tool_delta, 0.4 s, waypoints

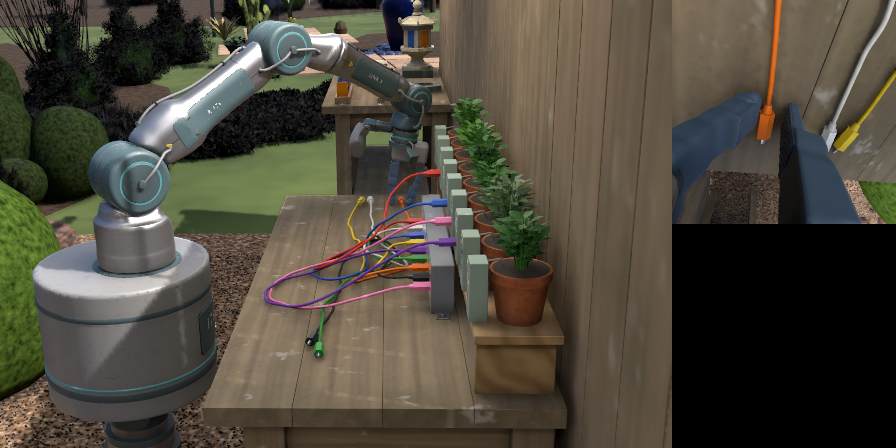R 125 597 1980, -16 99 1, -98 -16 7, 25. Base. Camera 610, -1 31 95, 100 3 0

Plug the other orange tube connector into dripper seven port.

R500502501499501500475 B500500500
